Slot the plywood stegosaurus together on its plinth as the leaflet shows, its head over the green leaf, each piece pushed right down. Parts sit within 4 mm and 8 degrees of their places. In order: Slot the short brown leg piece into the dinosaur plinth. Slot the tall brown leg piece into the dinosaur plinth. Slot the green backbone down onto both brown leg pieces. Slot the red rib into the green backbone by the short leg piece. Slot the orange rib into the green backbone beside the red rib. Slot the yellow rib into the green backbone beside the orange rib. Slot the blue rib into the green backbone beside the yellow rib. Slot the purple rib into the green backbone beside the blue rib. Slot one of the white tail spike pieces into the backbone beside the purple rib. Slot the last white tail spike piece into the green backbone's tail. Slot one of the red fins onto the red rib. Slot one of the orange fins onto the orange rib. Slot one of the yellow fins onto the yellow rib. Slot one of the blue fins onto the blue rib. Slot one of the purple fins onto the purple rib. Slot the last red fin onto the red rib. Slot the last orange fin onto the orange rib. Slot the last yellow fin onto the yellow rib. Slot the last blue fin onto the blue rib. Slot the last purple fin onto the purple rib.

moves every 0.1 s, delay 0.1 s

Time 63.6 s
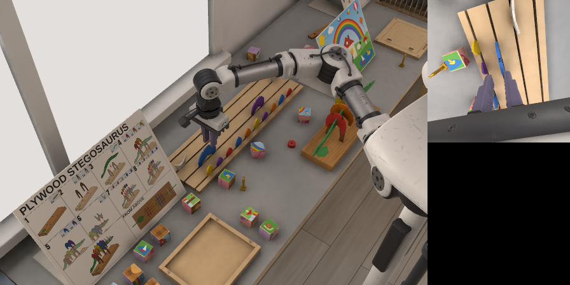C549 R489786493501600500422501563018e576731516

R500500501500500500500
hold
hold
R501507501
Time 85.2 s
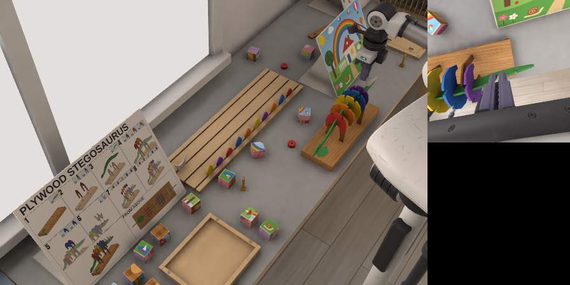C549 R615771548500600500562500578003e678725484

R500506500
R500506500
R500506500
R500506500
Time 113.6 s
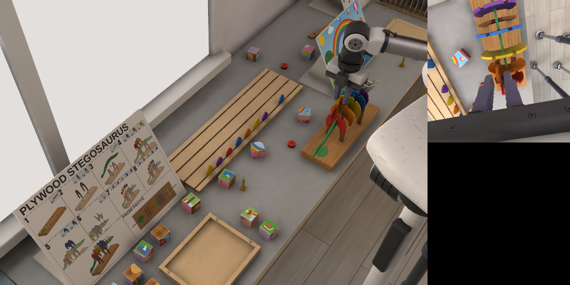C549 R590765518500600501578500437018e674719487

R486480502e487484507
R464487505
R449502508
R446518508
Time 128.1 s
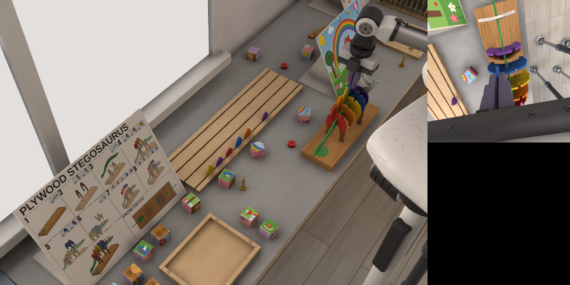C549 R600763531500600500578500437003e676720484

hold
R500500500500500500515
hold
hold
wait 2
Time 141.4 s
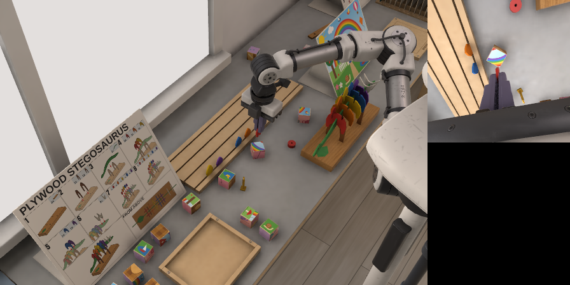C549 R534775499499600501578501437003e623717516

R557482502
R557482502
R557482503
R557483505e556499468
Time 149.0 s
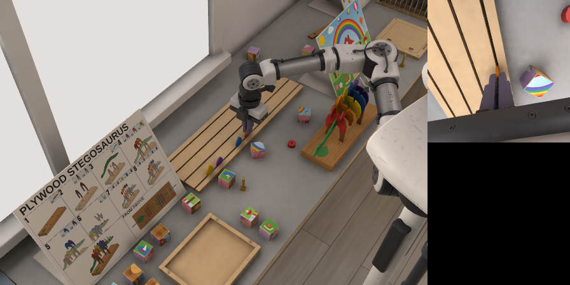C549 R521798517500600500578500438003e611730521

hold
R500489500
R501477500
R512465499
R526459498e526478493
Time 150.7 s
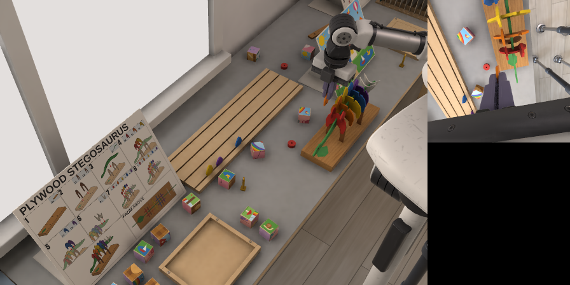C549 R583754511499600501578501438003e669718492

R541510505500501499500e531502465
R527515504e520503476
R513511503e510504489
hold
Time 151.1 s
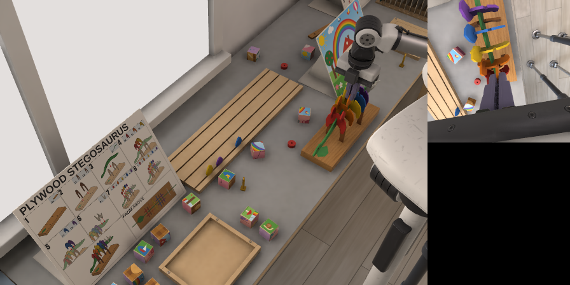C549 R595758513500600501578500437003e678720481

R501501500
hold
hold
R499502500
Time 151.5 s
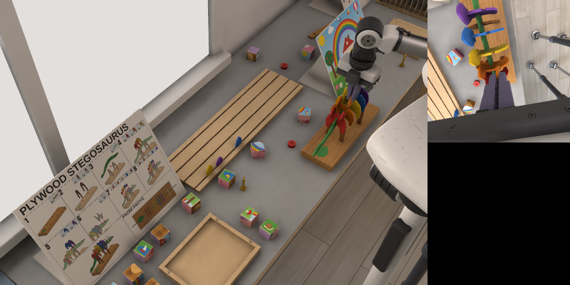C549 R596758513500600501578500437003e678720481

R499504501
R499505501
R499505500
R500506499
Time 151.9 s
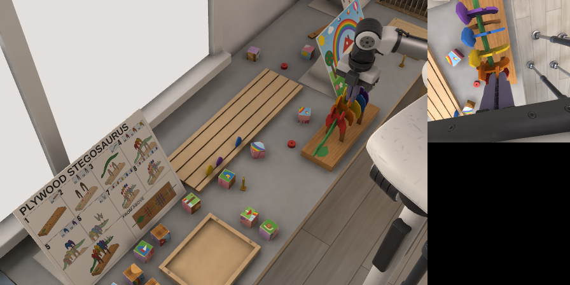C549 R595760513500600501578500437003e678721482

R500506499
R500506500
R500506500
R500506500
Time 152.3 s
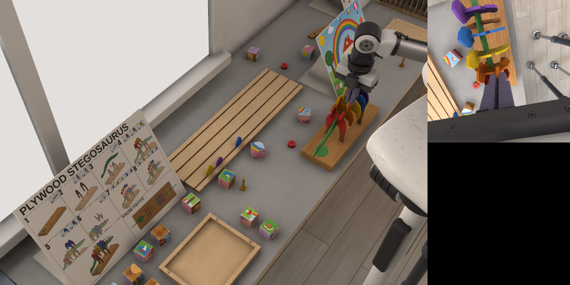C549 R595763513500600501578500437003e679722482

R500505500
R500505500
R500505500
hold
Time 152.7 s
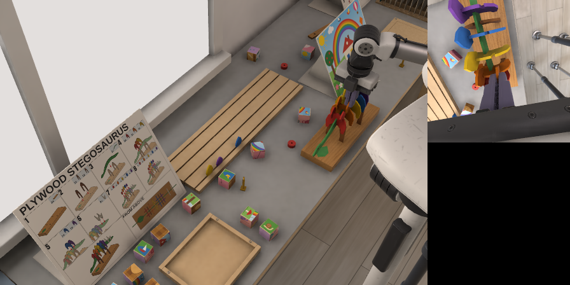C549 R595765513500600501578500437003e679723482

hold
hold
hold
hold
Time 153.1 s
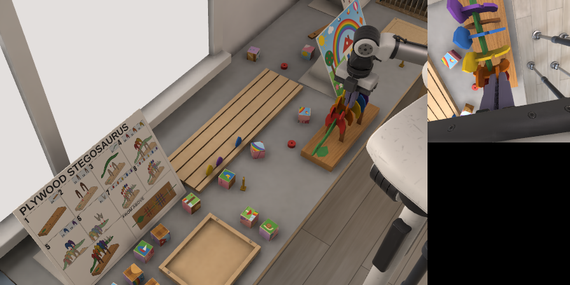C549 R595765513500600501578500437003e679723482

R500500501
hold
hold
hold
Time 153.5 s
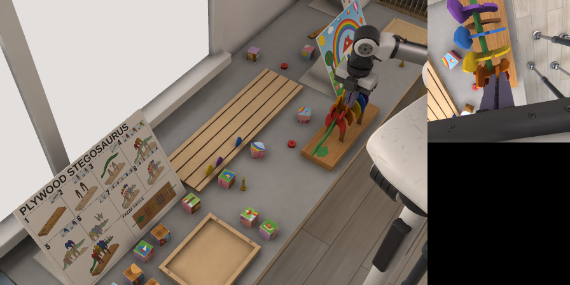C549 R595765513500600501578500437003e679723482

hold
hold
R500500500500500500515
hold
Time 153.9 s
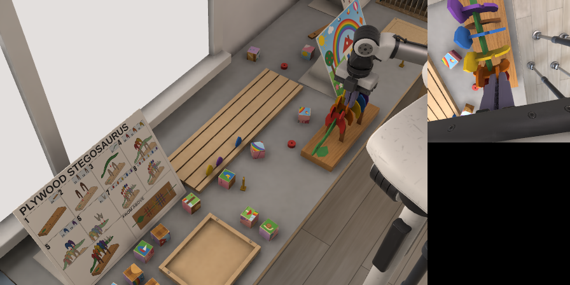C549 R595765513500600501578500437003e679723482

hold
hold
hold
hold
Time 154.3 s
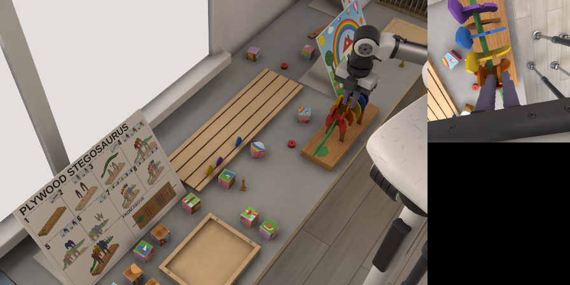C549 R595765513500600501578500437018e679723482

R500498500
R500488500
R496479499
R479479493
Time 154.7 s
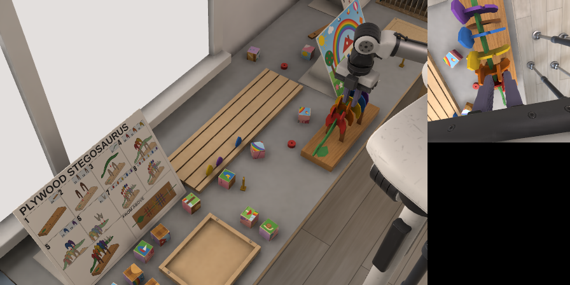C549 R595761513500600501578500437018e678721482

R460487487e473477522
R450500484e465477528
R448510483e461482530
R447514483e457497537
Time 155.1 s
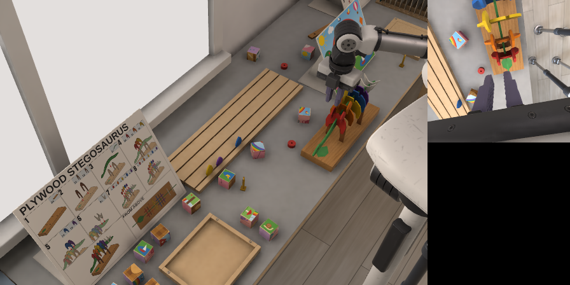C549 R576759507501600501578500437018e664712493

R447515482e453506539
R447515483
R448515483
R448516483500500501500e445510529
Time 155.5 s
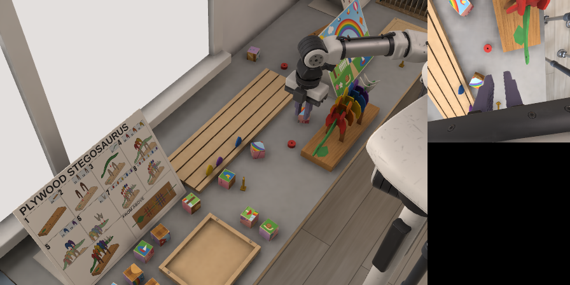C549 R553766499501600501578500437018e643712508

R448517483e443514526
R447517483
R448516483
R448517483
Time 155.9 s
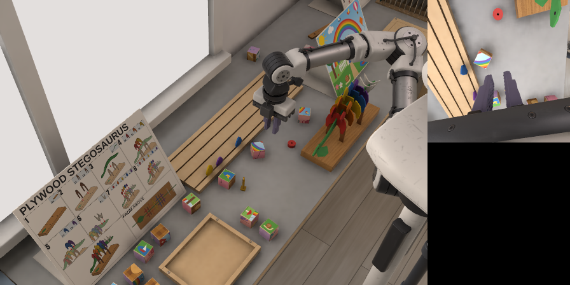C549 R530773492500600500578500437018e617716516

R448518484
R448518484e444505500
R448518484e445505496
R448519484e447508493
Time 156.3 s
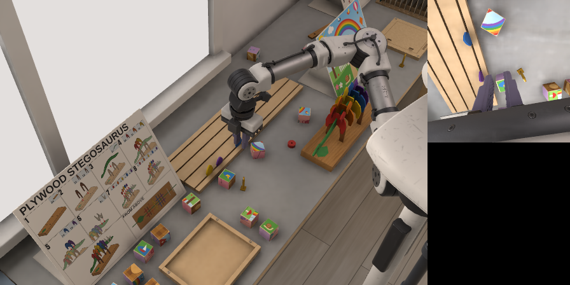C549 R508780485500600500578500437018e592718517

R451520485e450512491
R461520489e462512492
R474517493
R487510497
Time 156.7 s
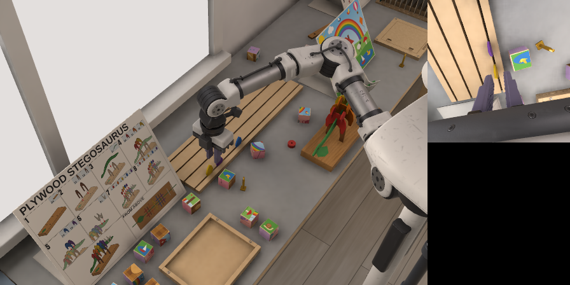C549 R491789479500600500578500437018e575723513

R496503500
R500500501500500501500
hold
R500502500
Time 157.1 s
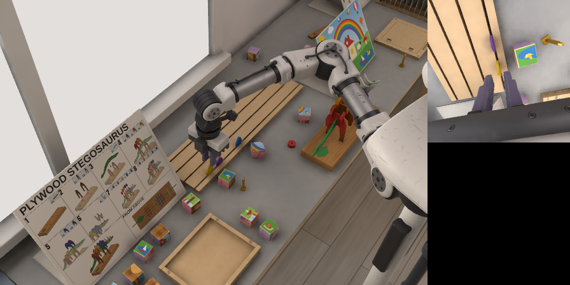C549 R490790479499600500578501437018e574723513

R500511500
R500518500500499500500
R500517501
R500511500
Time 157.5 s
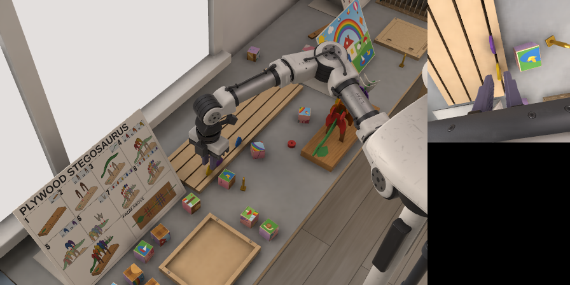C549 R490795479499600500578501438018e574727514

hold
R500501500
R500500501500500500482
hold
R500500500
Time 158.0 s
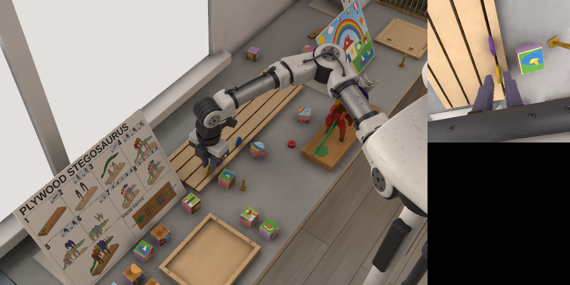C549 R490797480499600500578501438017e574727514

hold
hold
hold
R500489500
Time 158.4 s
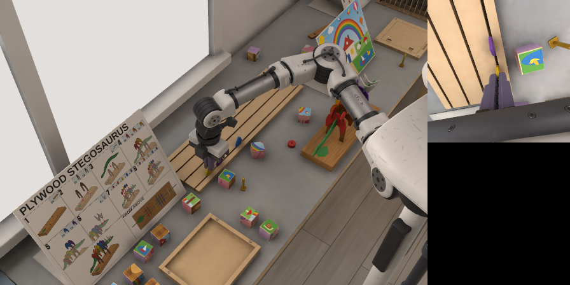C549 R490797479499600500578501438003e574727514

R503477501e506486499
R517467507e520480502
R532463512e535479506
R542464516e545481507
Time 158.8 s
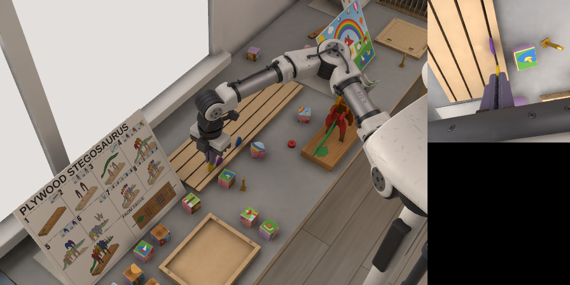C549 R495786481499600501578501438003e582720515

R546468517e549484506
R548473517e552488504
R550477518e555490502
R552479519e556494499
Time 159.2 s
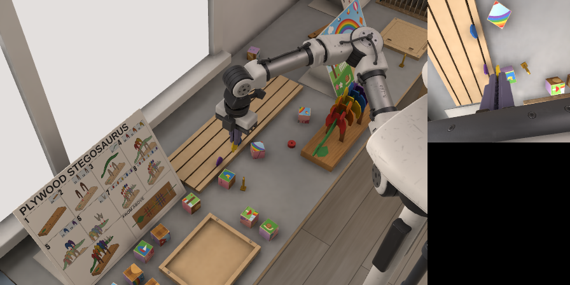C549 R515773488499600501578501438003e604714517

R552479519e557496496
R552480519e556498492
R552480519
R552481519
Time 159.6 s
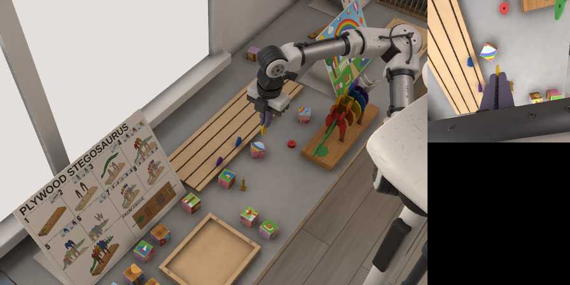C549 R537764496499600501578501438003e629713514

R552481519
R552481520
R552481519
R552482520e545507476
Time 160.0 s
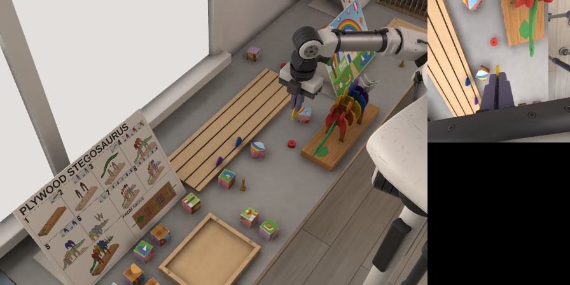C549 R559756504499600501578501438003e651717506

R552482520e544497468
R553483520e542493463
R553486520e538492461
R553495520e535498462
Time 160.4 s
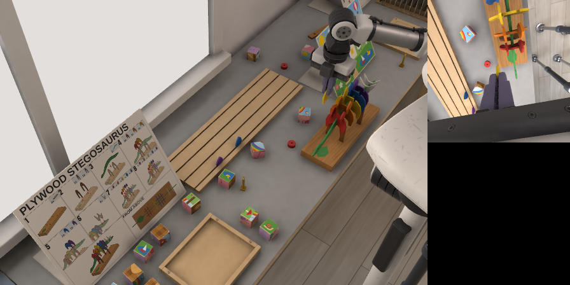C549 R582749512499600500578501438003e669716491

R550506519e532500462
R538516514e523500469
R522521508e514503482
R510515503
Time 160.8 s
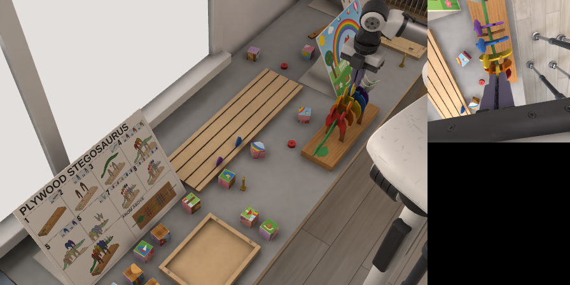C549 R600752519500600500578500438003e679717478

R503506501
hold
hold
hold
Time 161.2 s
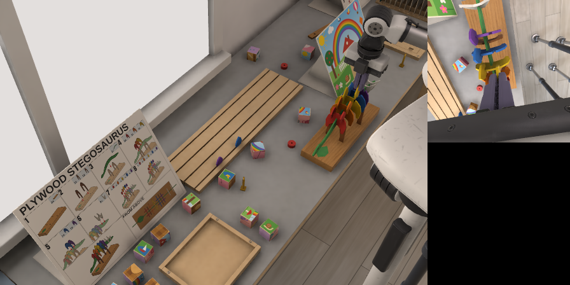C549 R602755520500600500578500438003e679717478

hold
R499502500
R499504501
R499505501
R500505500
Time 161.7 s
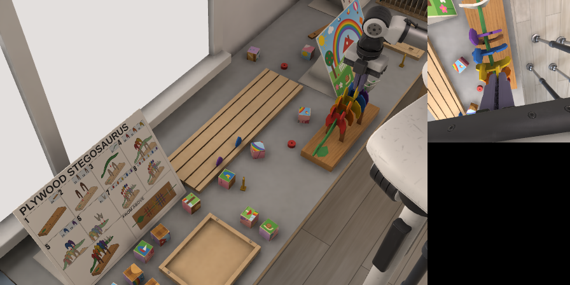C549 R601756520500600500578500438003e679718478

R500506500
R500506500
R500506500
R500506499
